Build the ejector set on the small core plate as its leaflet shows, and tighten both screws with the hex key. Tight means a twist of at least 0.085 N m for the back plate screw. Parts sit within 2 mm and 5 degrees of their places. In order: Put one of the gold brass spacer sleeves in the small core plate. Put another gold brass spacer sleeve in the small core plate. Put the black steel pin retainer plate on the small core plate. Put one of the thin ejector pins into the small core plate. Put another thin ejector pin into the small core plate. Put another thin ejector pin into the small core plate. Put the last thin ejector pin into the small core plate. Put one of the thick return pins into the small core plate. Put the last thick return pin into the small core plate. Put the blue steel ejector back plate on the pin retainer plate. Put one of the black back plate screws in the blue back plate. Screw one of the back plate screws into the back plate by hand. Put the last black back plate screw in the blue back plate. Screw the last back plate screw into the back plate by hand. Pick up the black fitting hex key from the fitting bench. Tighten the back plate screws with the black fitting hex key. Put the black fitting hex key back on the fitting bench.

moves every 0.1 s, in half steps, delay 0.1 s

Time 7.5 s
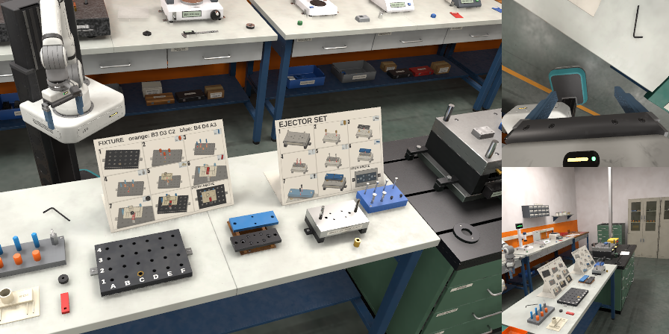C539 R364734594500600500444500417110e339639675

hold
R500496500
R500484500e500486500
R500470500e500468500
R500456500e500456500
R500448500e498454504
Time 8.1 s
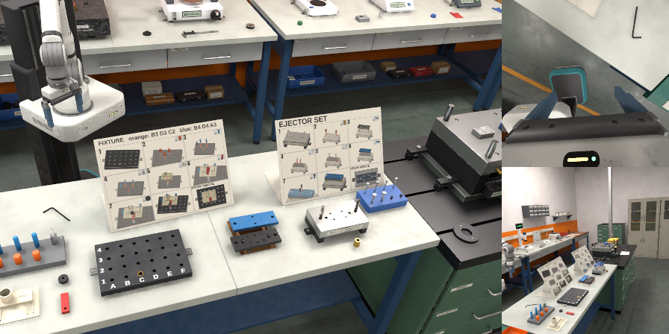C539 R364730594500600500444500417110e339633675

R500446500e498456504
R500452500e499456502
R500458500e500456500
R500456500e500456500
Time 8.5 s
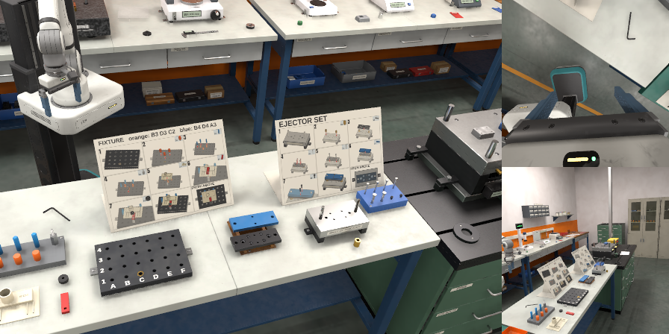C539 R364719594500600500444500417110e339624676

R500456500e500456500
R500456500e500456500
R500458500e501456498
R500458500e500456500
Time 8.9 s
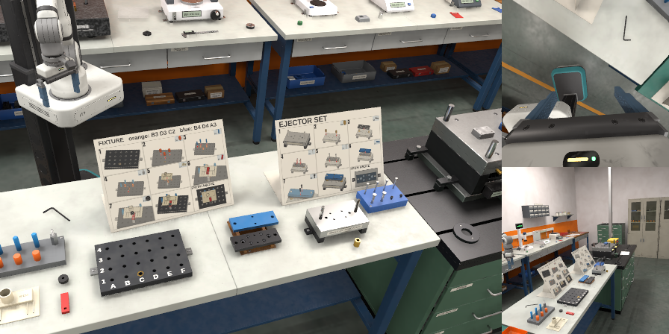C539 R364710594500600500444500417110e339615676

R500460500e501456498
R500468500e501456494
R500482500e502472496
hold
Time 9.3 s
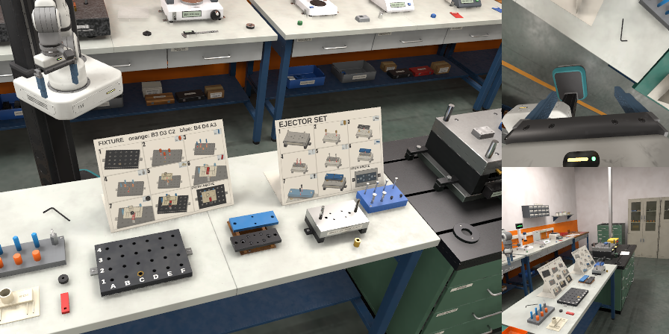C539 R364703594500600500444500417110e339607675

hold
R500498500
hold
hold
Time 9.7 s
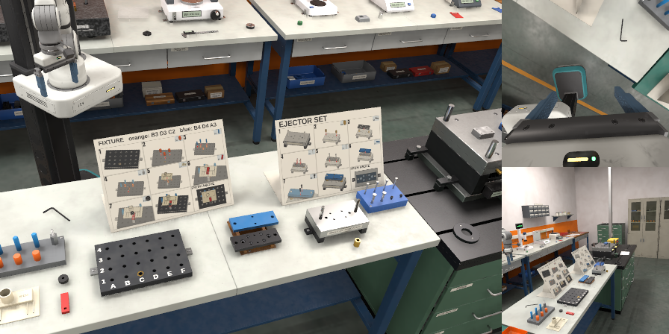C539 R364703594500600500444500417110e339607675

B501500503
B503500511
B506500523
B508500538
R502500501 B511500551
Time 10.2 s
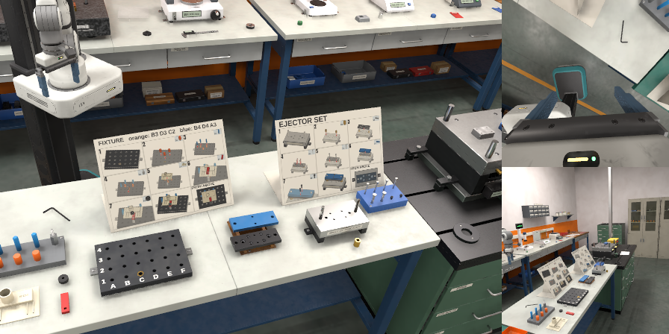C539 R368703594500600500446500416110e342607674

R502500501 B514501565
B517501578
B518501588
R502500501 B519501598
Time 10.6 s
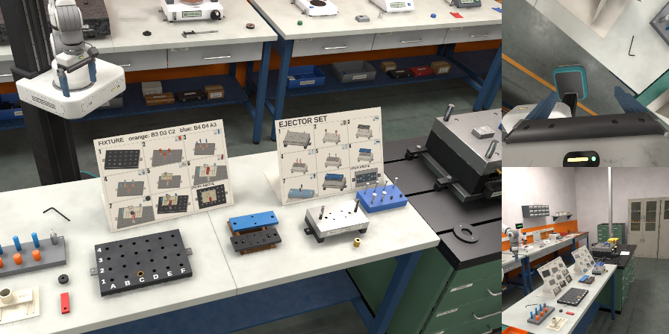C539 R385703597500600500457500410110e349607674

B521503606
B522504612
B521502617
B522504620
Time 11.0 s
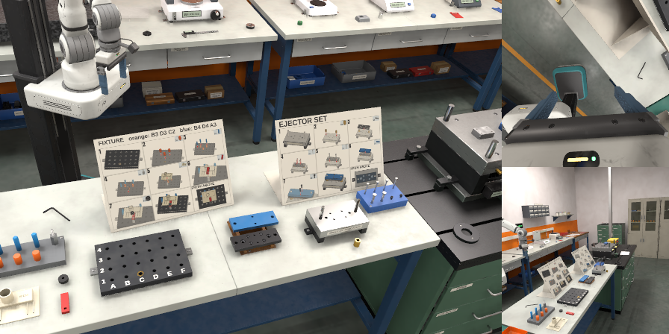C539 R412703608499600500478500402110e360607675

R499498502 B525509610
R514500512499498502500 B522504601
B520503600
R488498489501500498500 B522509587
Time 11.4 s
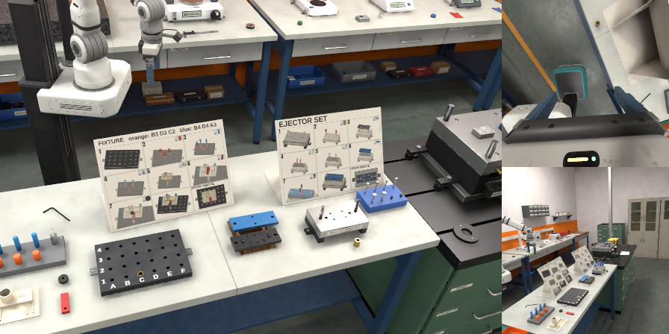C539 R438703629500600500506500400110e371607680

B519507574
R501500503 B514503564
B513506555
B511510540
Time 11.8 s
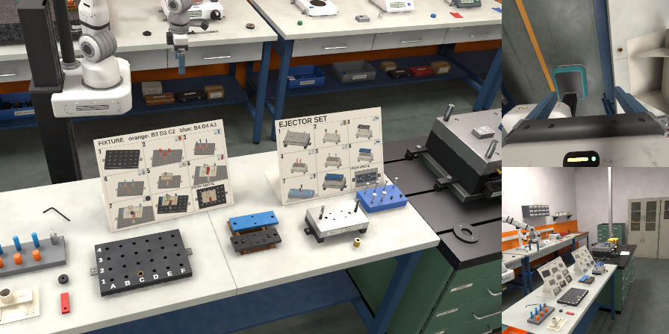C539 R455702649500600500526500404110e379607686

R507502513 B507507532
B504507525
B501509514
R502500505 B501509509
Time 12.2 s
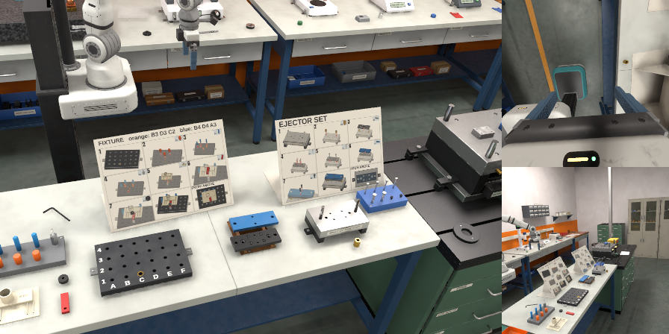C539 R462703658500600500533500406110e382607687

B505509506
B511509503
R503500504 B517509499
B523508493
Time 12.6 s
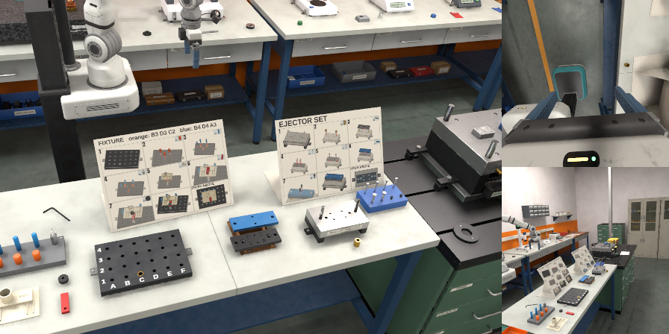C539 R465703662500600500536500407110e386607689

B529508489
B534507486
B539506484
B543505484
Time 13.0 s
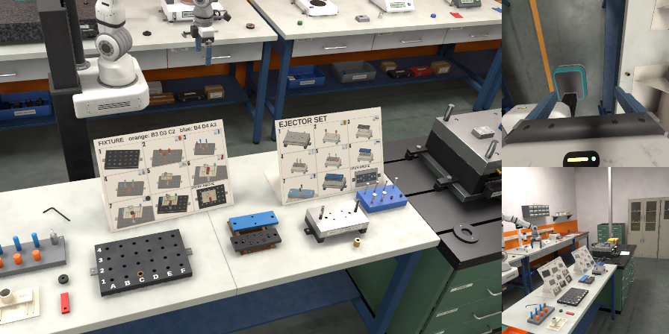C539 R477703668500600500537500407110e398607695

B547505484
B551504484
B554504484
B556503485
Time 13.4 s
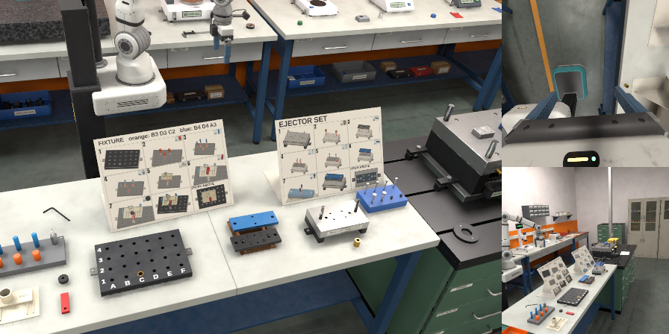C539 R495703675500600500537500407110e417607702

B557502485
B558502485
B558501486
B557501486
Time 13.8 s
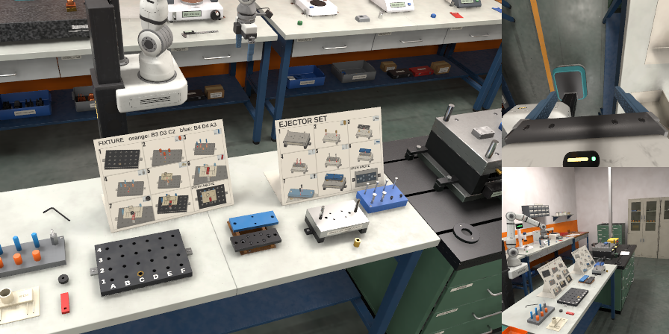C539 R517703684500600500537500407110e439607711

B556500487
B555500487
B553499487
B549499487
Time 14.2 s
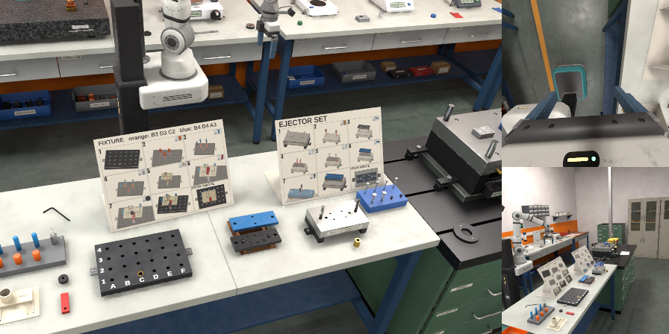C539 R538703692500600500537500407110e460607719

B545498488
B541498488
B537498489
B531497491
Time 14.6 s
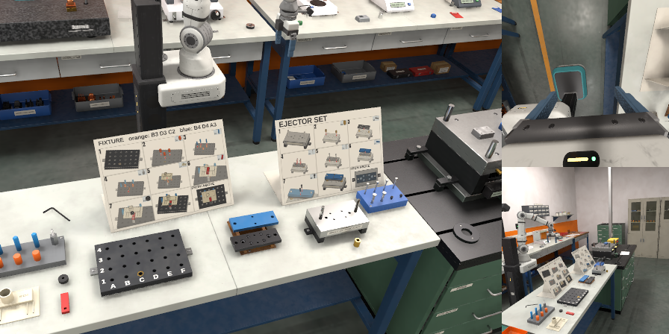C539 R555703698500600500537500407110e476607725

B526497492
B520497495
B514496498
B508496499
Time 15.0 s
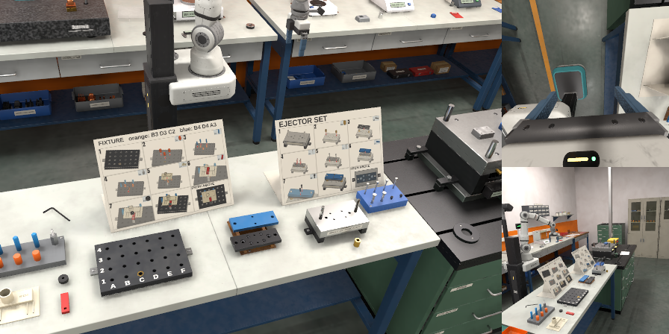C539 R564703701500600500536500407110e484607728

hold
hold
hold
B500500499
B502500495
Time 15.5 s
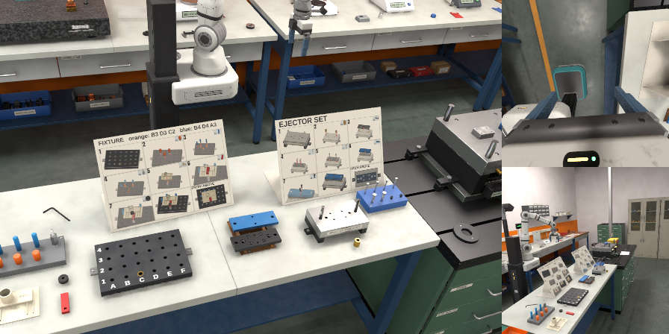C539 R565703701500600500536500407110e485607728

B504500488
B506500479
B509500469
B511500460
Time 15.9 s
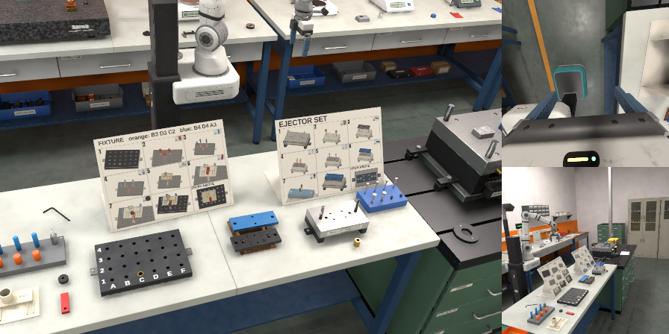C539 R566703698500600500532500405110e487607728

R501500498 B514499452
B516499443
B518499435
B520498428
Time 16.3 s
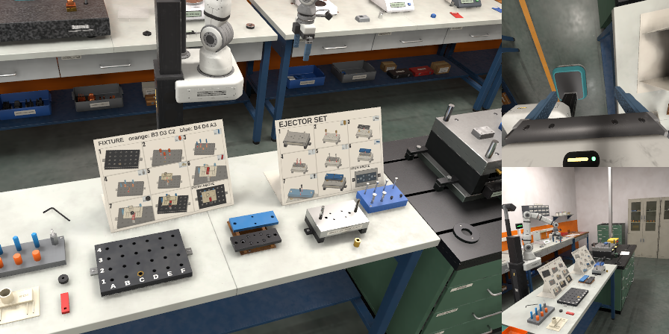C539 R569703688500600500521500402110e493607727

B522498421
R499500497 B524498415
B525498408
B526497402
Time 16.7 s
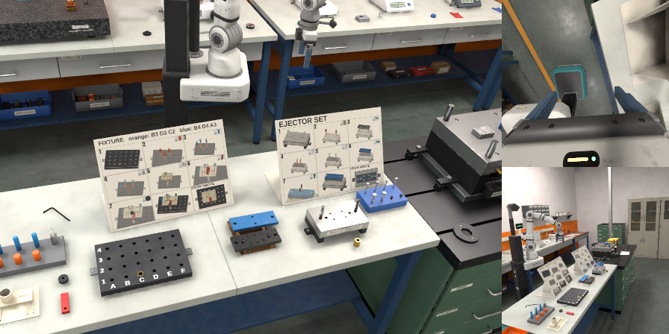C539 R569703672500600500503500400110e502607724

B528495398
B528495396
B526497394
B529494392
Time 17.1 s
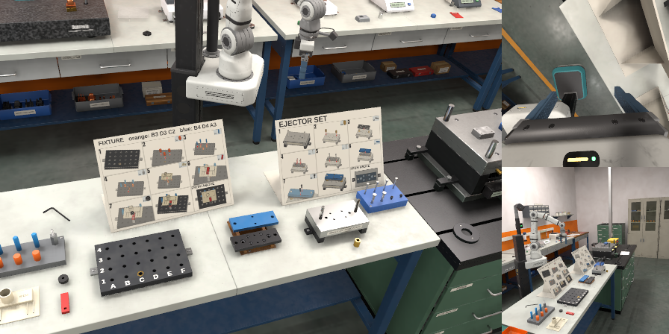C539 R563703652500600500478500402110e512607719

B533489399
B531494405
B530496402
B535490410
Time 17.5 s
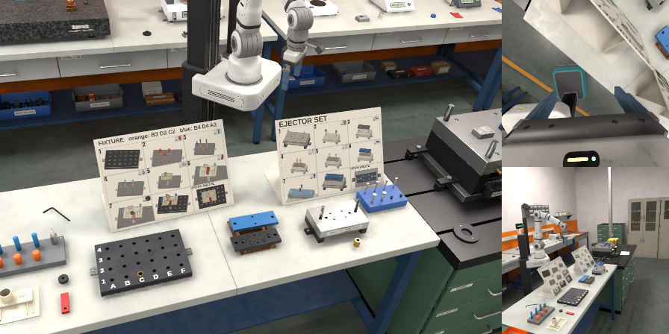C539 R551702632500600499452499412110e520607709

B533491413
B528497418
R496488525 B530492419
B530488426
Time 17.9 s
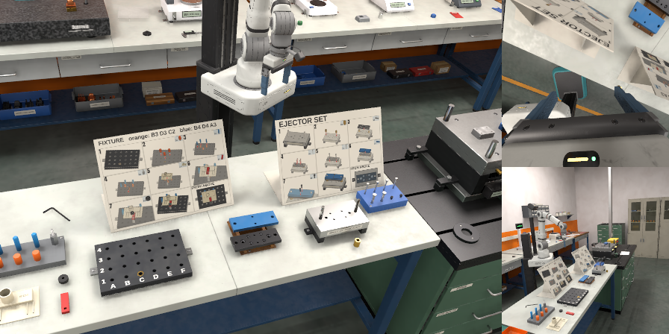C539 R537701615500600499431499428110e527607697

B525492426
B522493424
B523487435
B521487437
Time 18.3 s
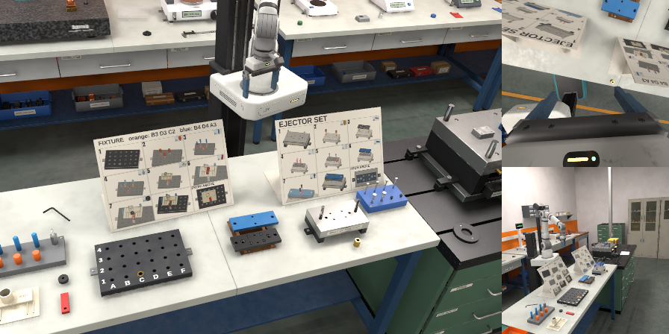C539 R522702602500600499417499444110e531607686

B517490440
B517487445
B516483454
B512485458
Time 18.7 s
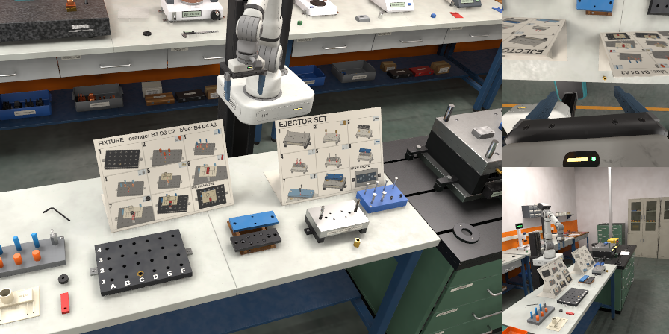C539 R510703595500600500409500458110e532607678

R504498506 B510486462
B509483471
B506483479
R500502496 B504483483
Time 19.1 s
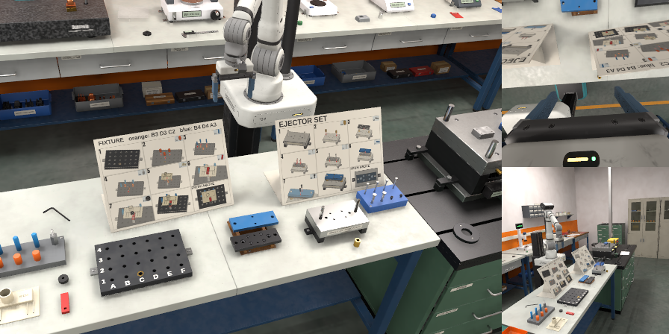C539 R503703593500600500406500466110e532607674

B503483486
hold
hold
hold
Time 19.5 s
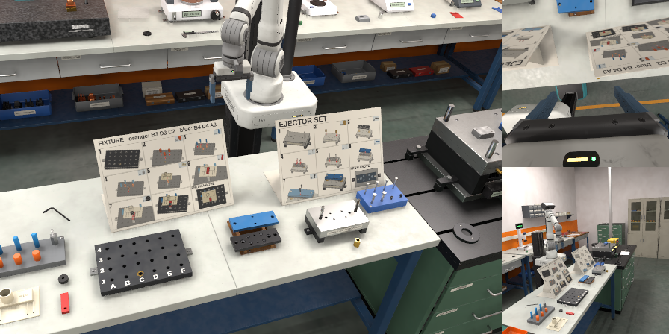C539 R502703593500600500405500468110e532607673

R486508511500500500460 B500500500
R464522518500500500460
R440540530500500500460
R424552540500500500460
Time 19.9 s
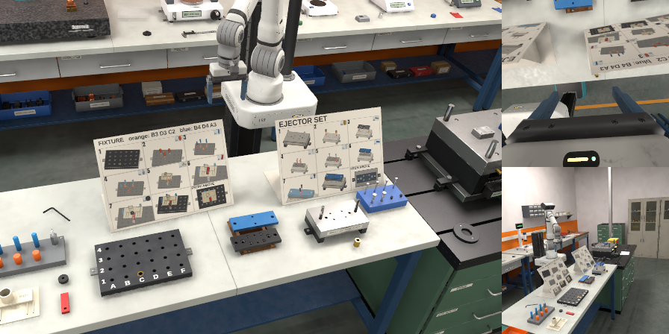C539 R496707597500600500405500468094e531608672

R422570544500500500460
R430586536500498500460
R449598526500498500460
R467606517501500503463
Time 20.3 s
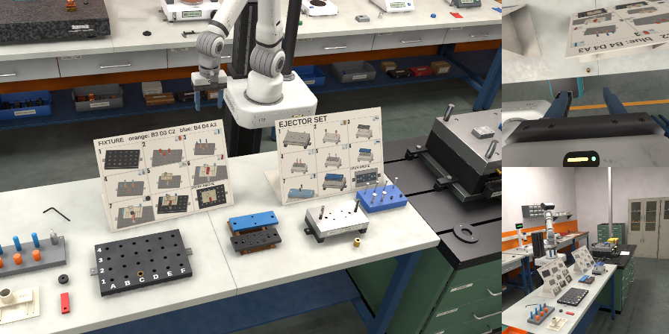C539 R482723604501600500406501467058e524609665

R484612510
R494612504
R499612502500500500500
R500612500
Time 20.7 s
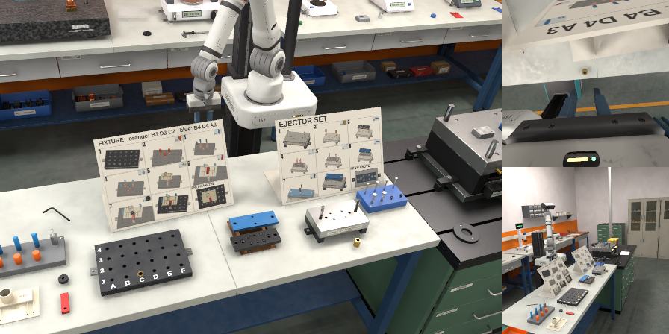C539 R480746605500600500406500467030e513615651

R500612500
R500608500
R502590501
R502564501
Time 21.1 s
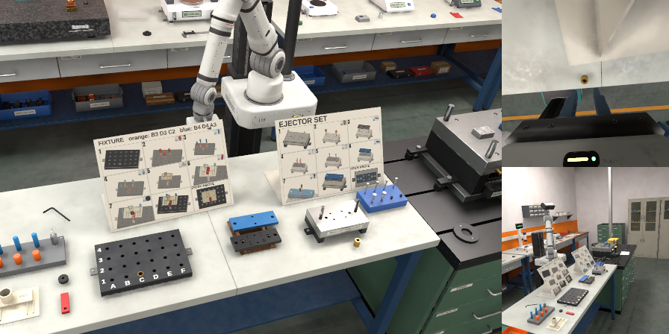C539 R480768605500600501406501467030e501625636

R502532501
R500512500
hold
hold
